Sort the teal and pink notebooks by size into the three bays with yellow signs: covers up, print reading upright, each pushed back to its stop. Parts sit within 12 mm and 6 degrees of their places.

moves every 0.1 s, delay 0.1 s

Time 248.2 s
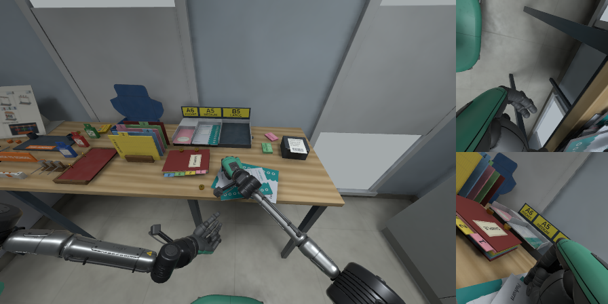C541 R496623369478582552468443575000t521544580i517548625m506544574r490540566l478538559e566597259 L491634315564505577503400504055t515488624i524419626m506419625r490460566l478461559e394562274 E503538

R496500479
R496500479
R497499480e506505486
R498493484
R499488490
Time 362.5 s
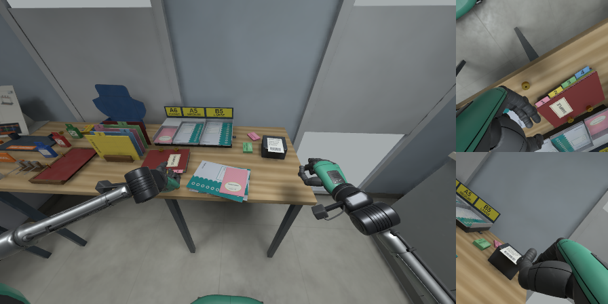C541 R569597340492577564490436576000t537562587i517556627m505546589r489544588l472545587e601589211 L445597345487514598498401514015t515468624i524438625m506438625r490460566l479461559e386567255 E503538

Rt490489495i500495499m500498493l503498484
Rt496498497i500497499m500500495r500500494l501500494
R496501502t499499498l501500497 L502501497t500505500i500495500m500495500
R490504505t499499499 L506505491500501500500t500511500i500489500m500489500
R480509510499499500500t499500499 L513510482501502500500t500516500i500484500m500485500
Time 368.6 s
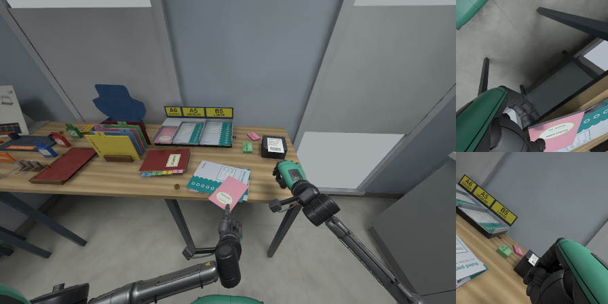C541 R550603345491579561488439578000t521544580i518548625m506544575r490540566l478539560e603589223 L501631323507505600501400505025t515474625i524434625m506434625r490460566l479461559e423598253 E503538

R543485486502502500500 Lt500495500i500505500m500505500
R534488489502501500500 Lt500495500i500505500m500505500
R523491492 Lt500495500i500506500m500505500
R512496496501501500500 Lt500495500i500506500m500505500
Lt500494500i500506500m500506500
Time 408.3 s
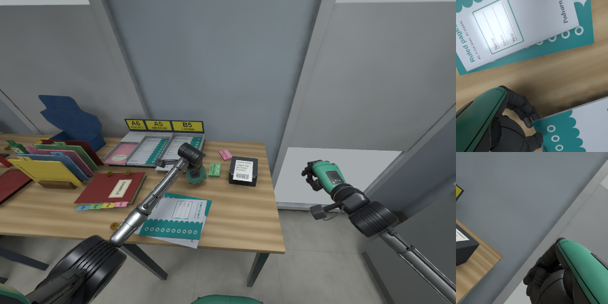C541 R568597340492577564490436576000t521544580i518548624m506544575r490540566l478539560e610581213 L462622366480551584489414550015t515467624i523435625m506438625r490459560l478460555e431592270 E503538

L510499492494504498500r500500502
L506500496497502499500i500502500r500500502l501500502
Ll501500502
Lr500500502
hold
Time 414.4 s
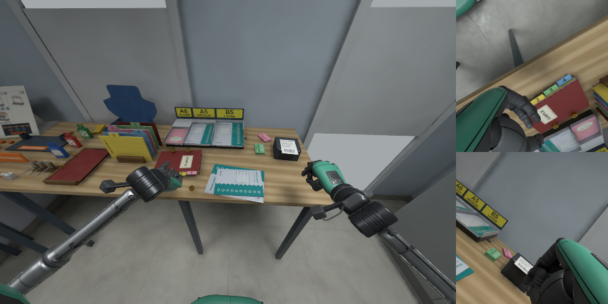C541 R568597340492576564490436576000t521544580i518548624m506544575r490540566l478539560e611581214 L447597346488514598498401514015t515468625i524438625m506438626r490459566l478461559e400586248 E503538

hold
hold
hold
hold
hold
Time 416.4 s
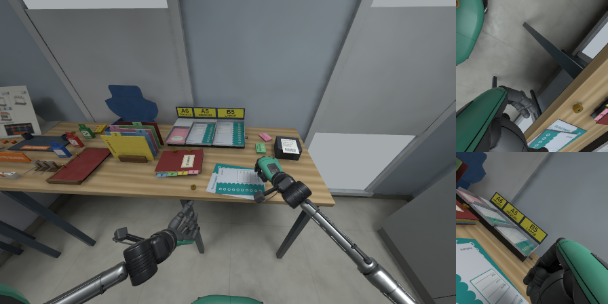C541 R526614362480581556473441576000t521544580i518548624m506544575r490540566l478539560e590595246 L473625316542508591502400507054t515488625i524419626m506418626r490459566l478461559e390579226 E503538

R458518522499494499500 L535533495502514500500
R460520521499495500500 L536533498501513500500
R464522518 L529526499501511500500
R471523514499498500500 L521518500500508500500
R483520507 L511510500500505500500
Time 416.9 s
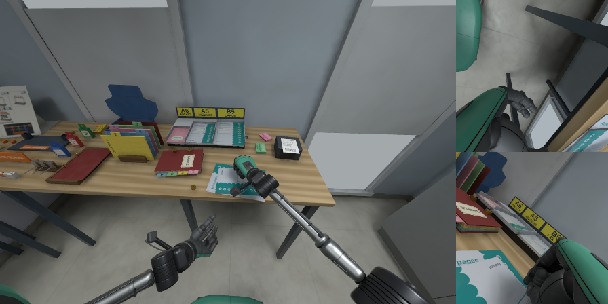C541 R507623371477582553467443575000t521544580i518548624m506544575r490540566l478539560e577596257 L489638314559505581503400504054t515488625i524419626m506418626r490459566l478461559e397587229 E503538

R494514503
R500510500
R500506499
hold
hold
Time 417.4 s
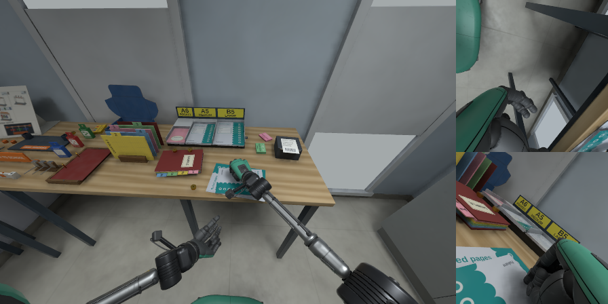C541 R504629372477582552466443575000t521544580i517549625m506544575r490540566l478539560e571597259 L491640314561505579503400504054t515488625i524419626m506418626r490459566l478461559e398588231 E503538

hold
R499499503
R497495507i500498499
R492495515
R487496521
R484498525
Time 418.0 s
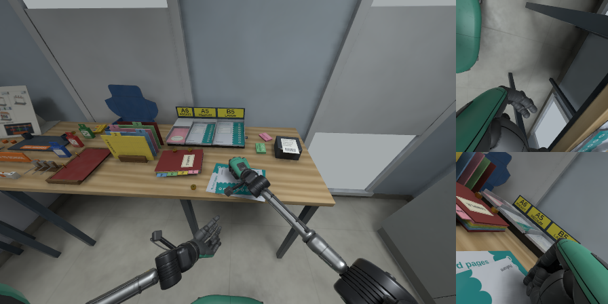C541 R503628375477582552466443575000t521544580i517547624m506544575r490540566l478539560e569596261 L490640314561505579503400504054t515488625i524419626m506418626r490459566l478461559e398588231 E503538

R485500525i500499500
R491504516
R497507504i500501500
R500505494
R499501487
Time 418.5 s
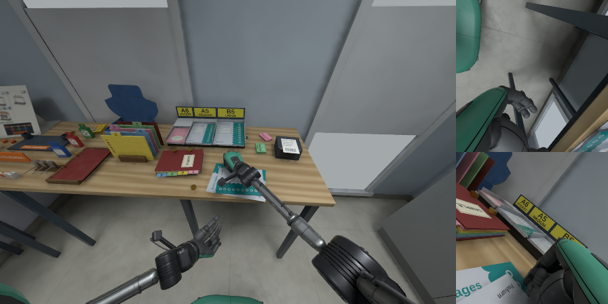C541 R497629384477582552466443575000t521544580i517546624m506544575r490540566l478539560e561591269 L491640314561505579503400504054t515488625i524419626m506418626r490459566l478461559e399588231 E503538

R496500482
R493500479
R492500478i499503501
R492500478
R493500477i499503501
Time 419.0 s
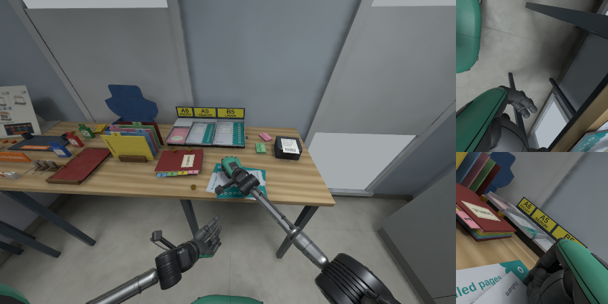C541 R495629375477582552466443575000t521544580i517546624m506544575r490540566l478539560e561596262 L491640314561505579503400504054t515488625i524419626m506418626r490459566l478461559e398588231 E503538

R494500477
R495500477e503507481
R496500477e503507482
R497500477i500499500e503507481
R498499478e503506481
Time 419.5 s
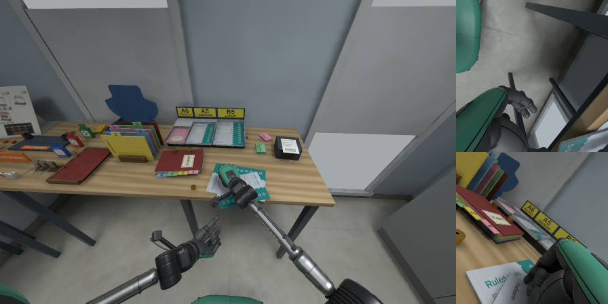C541 R492629362477582552467443575000t521544580i517550625m506544575r490540566l478539560e562602249 L491640314561505579503400504054t515488625i524419626m506418626r490459566l478461559e398588231 E503538

R499492484i500498499
R499487490
R499490496
hold
R500499500
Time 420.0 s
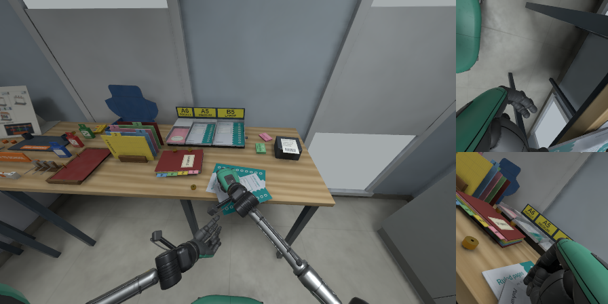C541 R492626356477582552467443575000t521544580i517547624m506544575r490540566l478539560e563603246 L491640314561505579503400504054t515488625i524419626m506418626r490459566l478461559e398588231 E503538

hold
R500498500 L500498499t500495500i500503500m500503500
R502492500 L500494499t500493500i500505500m500506500
R506483500 L501488501500501500500
R518474499 L503484504t500495500i500506500m500506500
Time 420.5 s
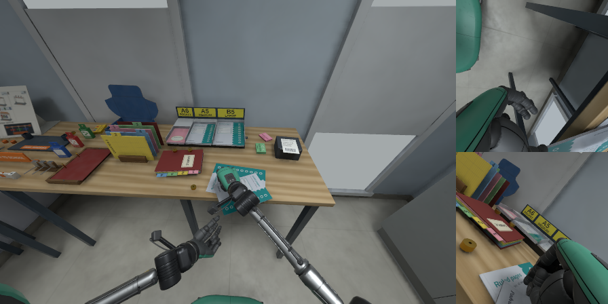C541 R492624356477582552466443575000t521544580i517547624m506544575r490540566l478539560e564603246 L491639314561505579503400504045t515483625i524422626m506423626r490459566l478461559e398587231 E503538

R531469498500501501500 L506483507500501500500t500495500i500506500m500506500
R542473494501503501500 L511489512500501500500t500495500i500506500m500506500
R547480490501505500500 L514496516t500495500i500507500m500506500
R549485488502506500500 L514501517t500495500i500507500m500506500
R550487488502506500500 L513501517t500494500i500507500m500506500e515511511
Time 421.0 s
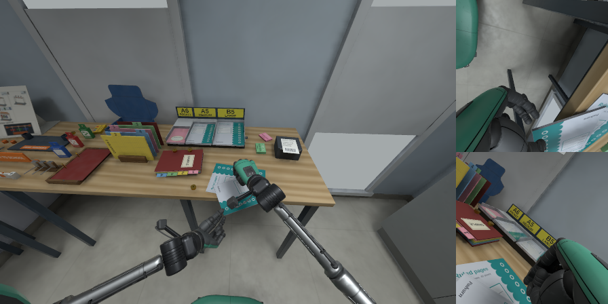C541 R511611353479581554470442576000t521544580i517547624m506544575r490540566l478539560e578601243 L495633320562505578503400504029t515476625i524432626m506432626r490459566l478461559e399588237 E503538

R551489488502506501500 L512501516t500494499i500507499m500506499
R551489488502506501500e532488476 L512500514t500494499i500507499m500506499
R551488488502506500500 L508500509t500495500i500506500m500505500
R551488488501507500500 L503500503i500504500m500504500
R550488487501507500500 Lt500496500i500505500m500505500
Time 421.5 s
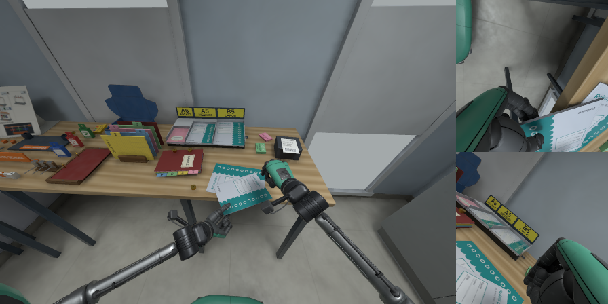C541 R537604347484579559479439576000t521544580i517547624m506544575r490540566l478539560e594595230 L501634326562505578503400504011t515467625i524442626m506441625r490459566l478461559e406592242 E503538

R550488487502507500500 Lt500495500i500505500m500505500
R551488487502506500500 Lt500494500i500502500m500505500
R549489488502506501500 Lt499495500i499499500m500505500
R540491491501505500500 Lt500496499i499503499m500502499
R529494494501504500500 Lt501489496i498507498m500505497r500500498l500499499
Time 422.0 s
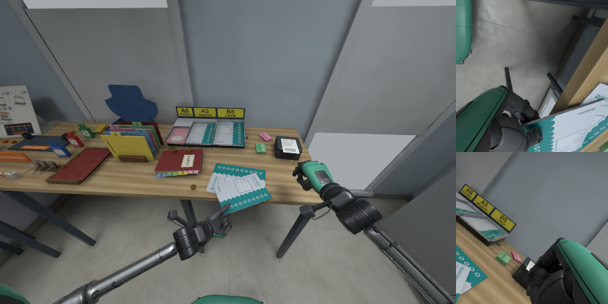C541 R565598340490577563489436576000t521544580i517547624m506544575r490540566l478539560e607584214 L501634326562505578503400504002t515462625i524445626m506446626r490459566l478461559e405592242 E503538

R515497497 Lt502482492i498511496m499508494r500500497l501500497
R505499499 Lt502480492m499510495l501499497
Li498511496m499510495r500500497
Lr500500497l501500498
Ll500500498
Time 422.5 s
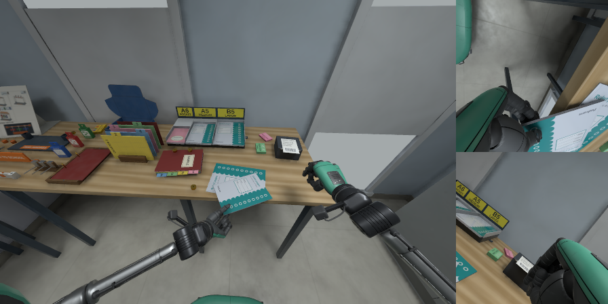C541 R569597339492577564490436576000t521544580i517547624m506544575r490540566l478539560e608583212 L501634326562505578503400504000t515461624i524447626m506447625r490459563l479460556e406592242 E503538

L500497500501500499500t502480492r500500497l500500498
L500493499503500498500
L500487498506500495500r500500497l500499498
L499483498508500493500
L497481499509498494500
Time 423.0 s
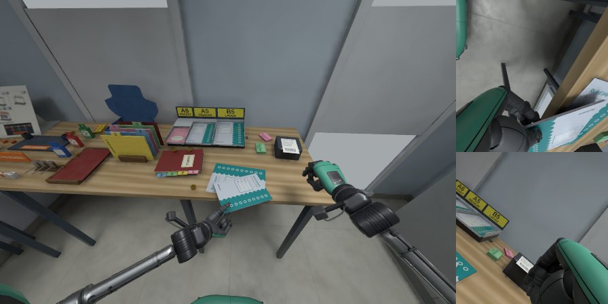C541 R569597339492577564490436576000t521544580i517547624m506544575r490540566l478539560e608583212 L501630326562498578498400498000t515461624i524448626m506447625r491460559l479460553e405592241 E503538

L495482500508496494500r499499498l500499498
L491483503507492495500
L486484505505489497500
L481485508503485498500r500498499e514508476
L477485510502483499500e519510476
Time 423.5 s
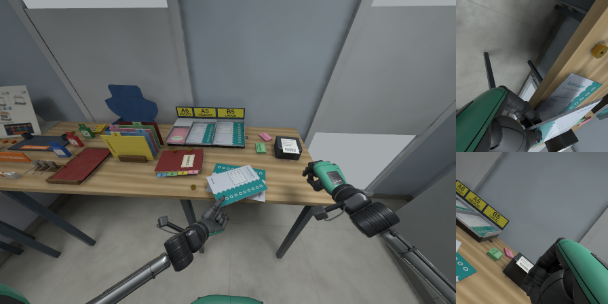C541 R569597339492577564490436576000t521544580i517547624m506544575r490540566l478539560e608583212 L495621327552484584492401486000t515462625i524448625m506447625r490459556l478458551e406594231 E503538

L475486511502481499500e522511479
L475487511501480500500e523511484
L476487512501480500500
L476486512501480500500
L475486512501480499500
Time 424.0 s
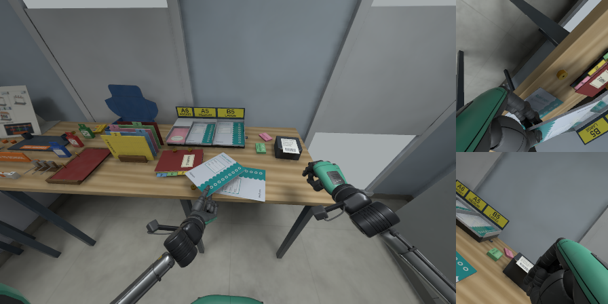C541 R569597339492577564490436576000t521544580i517547624m506544575r490540566l478539560e608583212 L481614334521482596497402483000t515462625i524448625m506447625r490457556l478458551e416598222 E503538

L475487512501480499500
L476487512501480500500
L476487513501480500500
L476486513501480500500
L476487513501480500500e521506516
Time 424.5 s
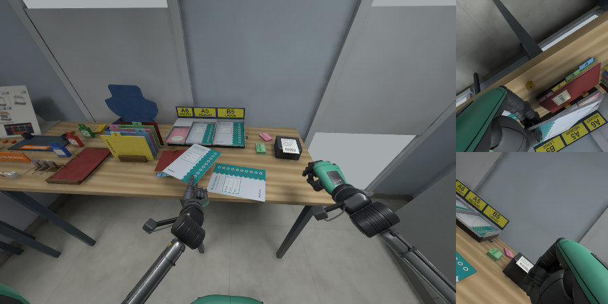C541 R569597339492577564490436576000t521544580i517547624m506544575r490540566l478539560e608583212 L467607340486481597503402482000t515462625i524448625m506447625r490457556l478458551e429603223 E503538

L476487513501480500500t503479491m499508496e510503525
L476487513501481500500e502501531
L480489511501484500500e501500527
L486492508501489500500e501499520
L493496504501494500500e500499511
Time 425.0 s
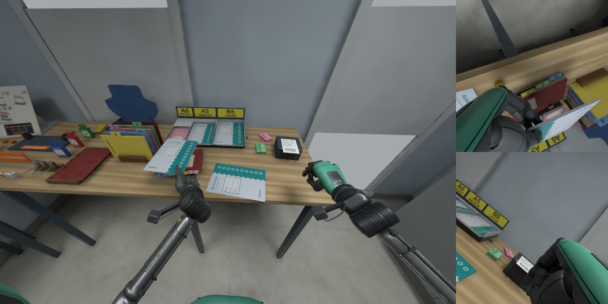C541 R569597339492577564490436576000t521544580i517547624m506544575r490540566l478539560e608583212 L455601346457480588509402482000t515462624i524448625m505447625r490457556l478458551e434604235 E503538

Le499500505
hold
hold
L500499500
B504499500
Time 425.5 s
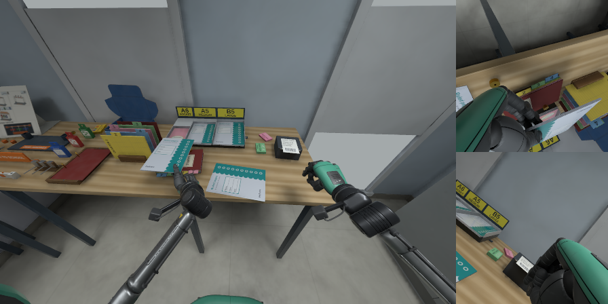C541 R569597339492577564490436576000t521544580i517547624m506544575r490540566l478539560e608583212 L453600347454480586510402482000t515462624i524448625m505447625r490457556l478458551e434604238 E503538

B511496500
B520493500
B528491500
B535489500
B540487500
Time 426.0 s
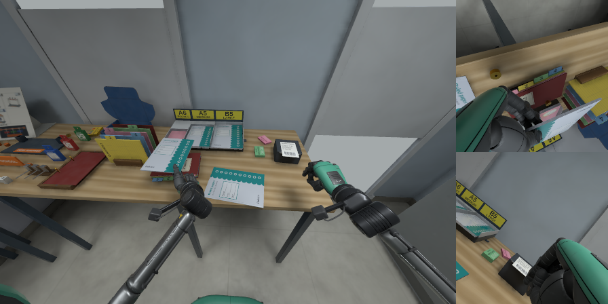C540 R569597340492576564490436576000t521544580i517547624m506544575r490540566l478539560e608583211 L453600347454479586510402482000t515462624i524448625m505447625r490457556l478458551e433604236 E503538

B543486500
B544486500
Lt504479492i497510496m500507497 B543486500
B542486500
B538487500
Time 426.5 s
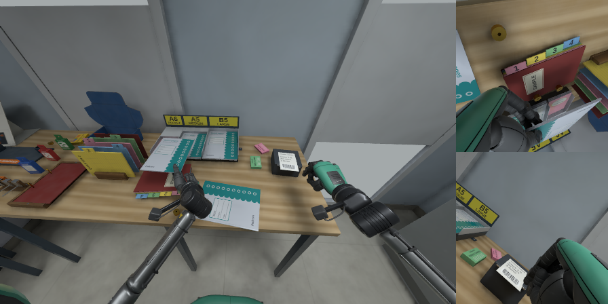C541 R569597339492577564490436576000t521544580i517547624m506544575r490540566l478539560e607583210 L453600347454480586510402482000t515462625i524448625m506447625r490457556l478458551e433604235 E503538

Lt504478491 B533489500
B526491500
B519494500
B510497500
hold
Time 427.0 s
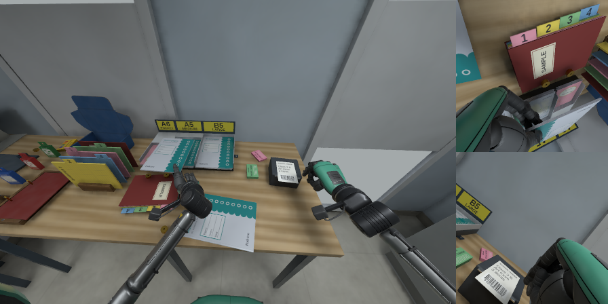C541 R569597339492577563490436576000t521544580i517547624m506544575r490540566l478539560e608583211 L453600347454480586510402482000t516462625i524448625m506447625r490457556l478458551e433604236 E503538

R499498497
hold
hold
hold
L501501508499500499500
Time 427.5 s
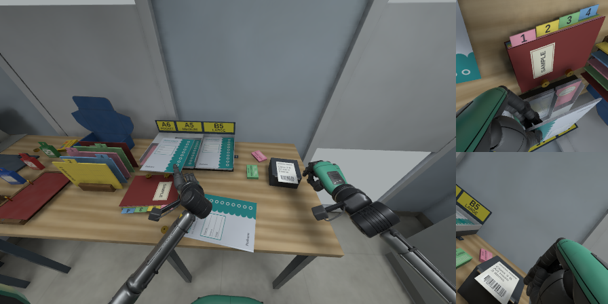C541 R569597339492577564490436576000t521544580i517547624m506544575r490540566l478539560e608583212 L453600347454480586510402482000t516462625i524448625m506447625r490457556l478458551e434604238 E503538

L502501516497501497500
L503501528494502494500e501495531
L503502538491502491500e501492541
L503503542490502490500i497511495e500488545
L504506539490502491500e501488540
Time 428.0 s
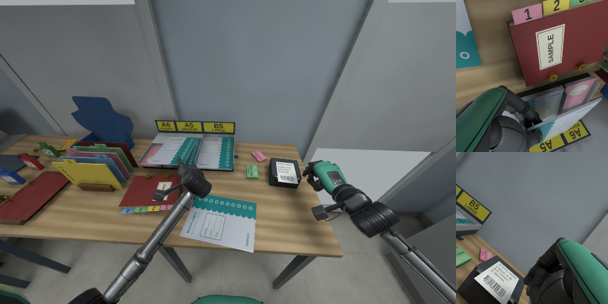C541 R569597339492577564490436576000t521544580i517547624m506544575r490540566l478539560e608583212 L455602362454495589498400494000t516462625i524448625m506447625r490457556l478458551e435601253 E503538

L503509528492501493500e498488530
L502512517494500495500e497491521
L501508508497497497500e500494513
L501504503499494499500
L501500501500493500500
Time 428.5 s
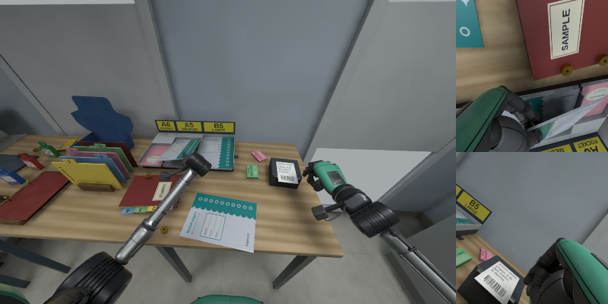C541 R569597339492577564490436576000t521544580i517547624m506544575r490540566l478539560e608583212 L456607371452507587490401503000t516462625i524449625m506447625r490457556l478458551e435597263 E503538

L502499500500493500500e505496509
L501500500500492500500
L501500501500493500500e503494511
L501503500497496501500e497492512
L500505500493500502500e492491512
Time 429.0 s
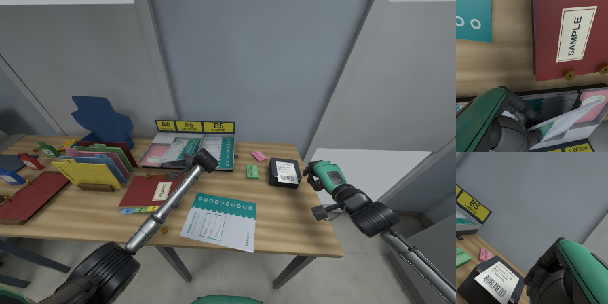C541 R569597339492577564490436576000t521544580i517547624m506544575r490540566l478539560e608583212 L456607371441508581490401502000t516462625i524449625m506447625r490457556l478458551e438595268 E503538

L499508500491502502500e495493510
L498509500490502503500
L499508500490503503500
L500509499491503502500
L500509500493505499500
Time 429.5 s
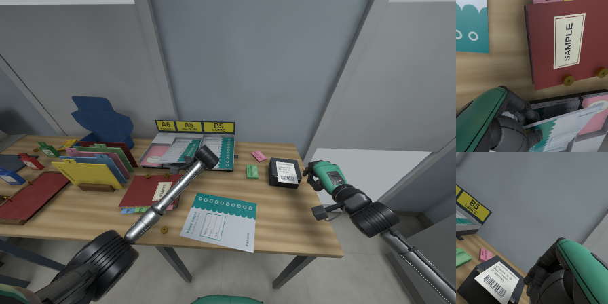C541 R569597339492577564490436576000t521544580i517547624m506544575r490540566l478539560e608583212 L456612371444518581495402519000t516462624i524448625m506447625r490457556l478458551e437592273 E503538

L498510500495508495500
L497511499496510493500
L497512499496510493500
L498512499496509494500
L498510500496509494500i496513494
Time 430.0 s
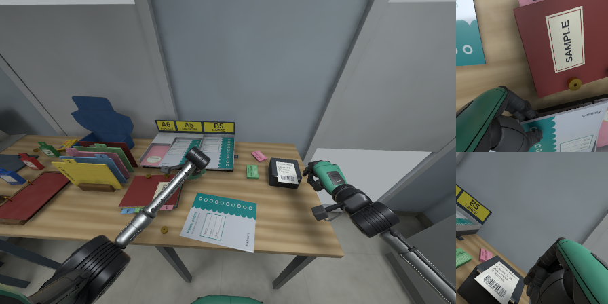C541 R569597339492577564490436576000t521544580i517547624m506544575r490540566l478539560e608583212 L455619371460531586489405529000t516461624i525448625m506446626r490457556l478458551e432593269 E503538

L499508500497508495500
L499505500498505497500
L500503499499503498500
hold
L500500500
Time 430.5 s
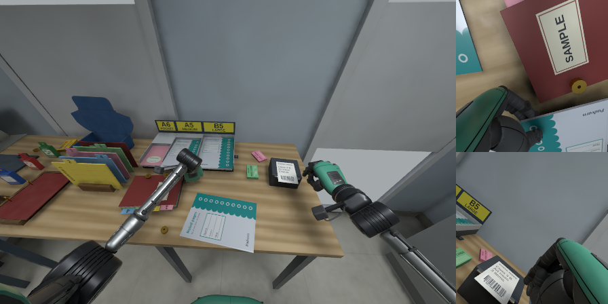C541 R569597339492577564490436576000t521544580i517547624m506544575r490540566l478539560e608583212 L455622371469535588487406533000t517461624i525448625m506446626r490457556l478458551e429594268 E503538

hold
Lt501484494i496510496m500506497
L500500500499500500500t500495498i498503499m500502499
L500500500498500500500t500501500i500499500m500499500
L500499500497500500500t500501500i501499500
L501499500496500500500t500502500i501499500m500498500
L503499499496501499500t500502500i500498500m500497500
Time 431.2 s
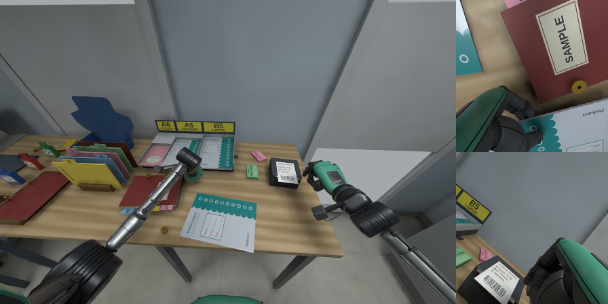C541 R569597339492577564490436576000t521544580i517547624m506544575r490540566l478539560e608583212 L455622371469537587487407535003t517463624i526445626m506445626r490457556l478458551e429593268 E503538

L505499497495501499500t500506500i501492500m500493500r500501501l500501501
L511498492493500498500t499505500i499491499m500493499r500501502
L516498488491500497500t499503500m500496499r500502506l500501504
L520498487490500497500i498499499m500500499r500501504
L520498487490500497500i498502500m500501500l501501506
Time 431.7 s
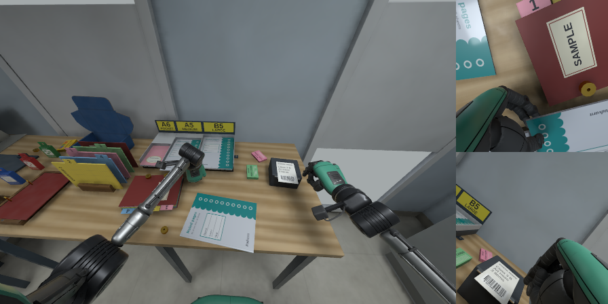C541 R569597339492577564490436576000t521544580i517547624m506544575r490540566l478539560e608583212 L460622367471548583484412545017t516468624i525436625m506437625r490459558l478460552e432593271 E503538

L516498490492500497500r500502503
L511499492494500498500r500502503l501501504
L506499496r500501503l500500502
Ll500500501
Lr500499501
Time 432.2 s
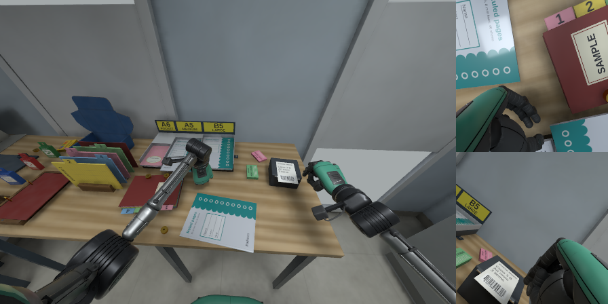C541 R569597339492577564490436576000t521544580i517547624m506544575r490540566l478539560e608583212 L467621362473559576481419556015t515468624i523438625m506438625r490461564l479461559e437592273 E503538

Lr500499501
L499500500r500499501
L495498500498501499500
L490496500496503498500r500500501
L482493501493506498500
L475491501490509498500
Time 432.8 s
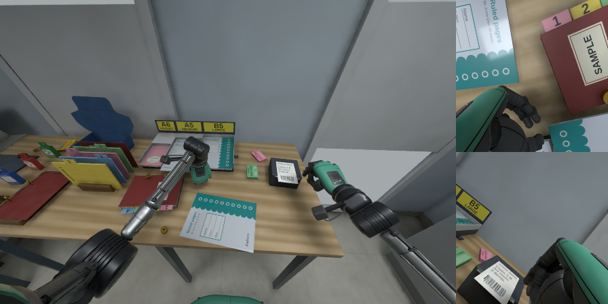C541 R569597339492577564490436576000t521544580i517547624m506544575r490540566l478539560e608583212 L465621362476562575481422559015t515468624i523438625m506438625r490460566l479461559e434591274 E503538

L471490501489510498500
L473492501489510497500e480487509
L479499502493507498500e480487508
L484505505496503499500e486491505
L492506510
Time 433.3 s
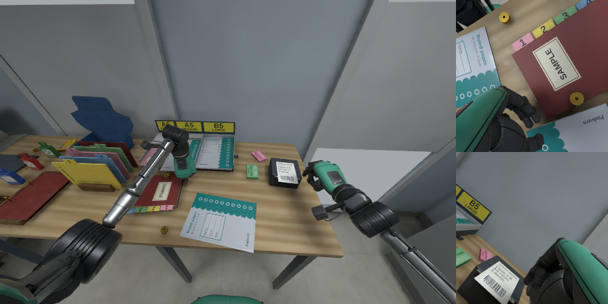C541 R569597339492577564490436576000t521544580i517547624m506544575r490540566l478539560e608583212 L453618363489574567488432573015t515468624i523438625m506438625r490460566l479461559e426586277 E503538

L498502516
L502500519
L501500520
L501500520
L501499518
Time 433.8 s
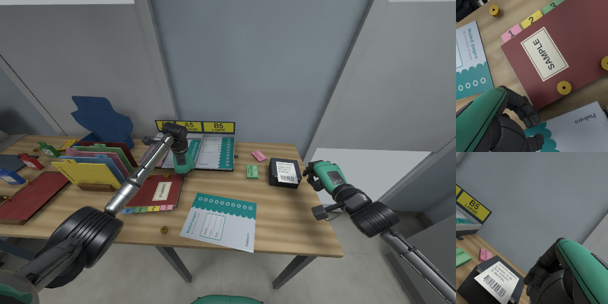C541 R569597339492577564490436576000t521544580i517547624m506544575r490540566l478539560e608583212 L451620371490575566488434574015t515468624i523438625m506438625r490460566l479461559e428581283 E503538

L501499511
L501496504
L500483493m500505499
L498468482502500500500m500507498
L496467475506500501500m500503499e473505485
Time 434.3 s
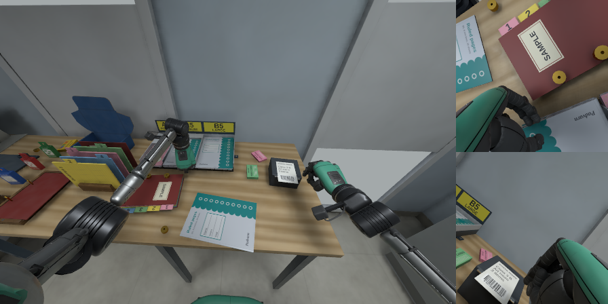C541 R569597339492577564490436576000t521544580i517547624m506544575r490540566l478539560e608583212 L452617374490575566489434574016t515468624i523438625m506436626r490460566l479461559e430579286 E503538

L496475473510500502500m499500500
L495484474514500502500m500499500
L494490476517501502500
L493493477518501503500m500499500
L494494477518501503500
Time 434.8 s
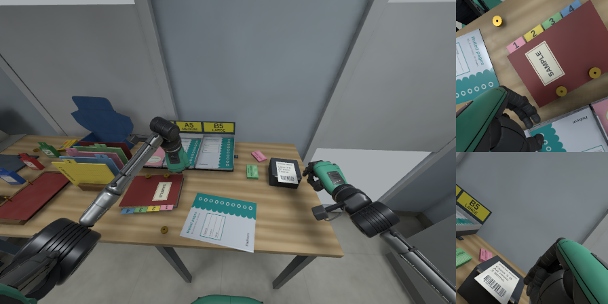C541 R569597339492577564490436576000t521544580i517547624m506544575r490540566l478539560e608583212 L449604362488560579491420559015t515468624i523438625m506439625r490460566l479461559e416584274 E503538

L494493477519501503500
L494493478519501502500
L494493478518500502500
L494494479517500502500
L496495483515501502500
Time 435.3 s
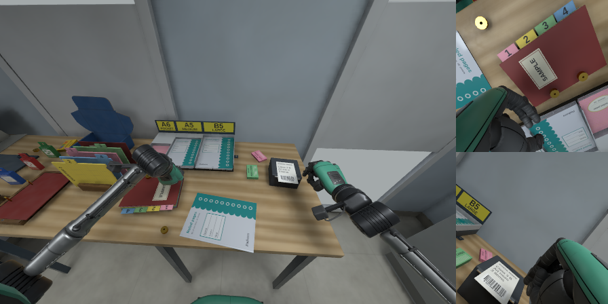C541 R569597339492577564490436576000t521544580i517547624m506544575r490540566l478539560e608583212 L446600351487530594496405530015t515468624i523438625m506438625r490460566l479461559e403586255 E503538

L497497488511501502500e490498478
L499498494
hold
L500499500500500500500
hold
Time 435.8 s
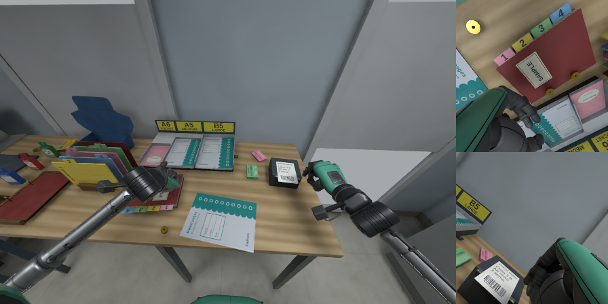C541 R569597339492577564490436576000t521544580i517547624m506544575r490540566l478539560e608583212 L445597346488514598498401514015t515468624i523438625m506438625r490460566l479461559e397585246 E503538

B499500500
L500500500 B495498500
L500500500 B488493500
B479487500
B471482500
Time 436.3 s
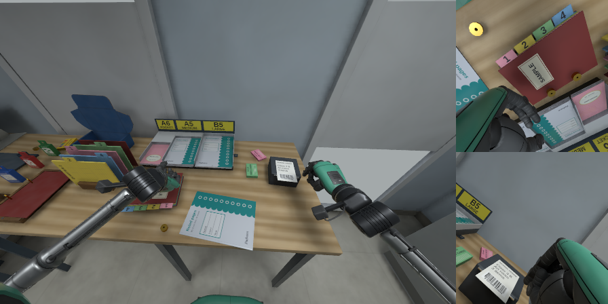C541 R569597339492577563490436576000t521544580i517547624m506544575r490540566l478539560e609582212 L445598345488515598498401515015t515468624i523438625m506438625r490460566l479461559e398585245 E503538

B464478499
B458475499
B455473499
B454472500
B454473500
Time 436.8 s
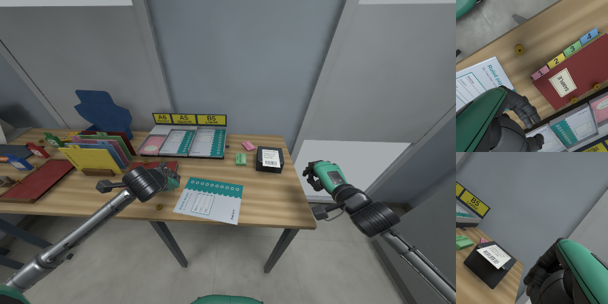C541 R569597339492577564490436576000t521544580i517547624m506544575r490540566l478539560e607583214 L445597346488514598498401514015t515468624i523438625m506438625r490460566l479461559e396585248 E503538

B456474500
B459476499
B465478499
B471483500
B480488500
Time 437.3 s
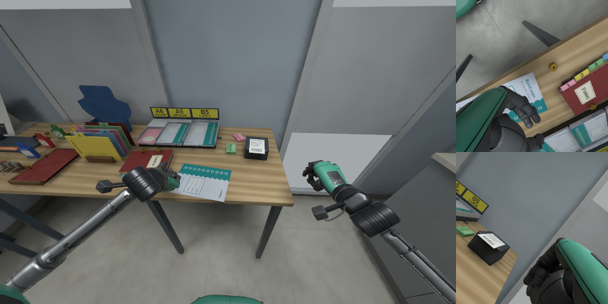C540 R569597340492576564490435576000t521544580i517547624m506544575r490540566l478539560e608583213 L445597346488514598498401514015t515468624i523438625m506438625r490460566l479461559e397585247 E503538

B488493500
hold
hold
hold
hold
